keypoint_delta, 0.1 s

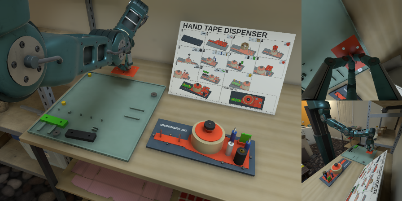R -111 501 835, 4 99 10, 98 -5 17, 1, tips 0 -7 151, 11 6 152, -6 3 151. Base. Camera 614, -1 63 78, 100 1 0

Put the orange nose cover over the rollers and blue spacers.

R500483500496501499504500501t500512493i479488486m518490486 B500500500
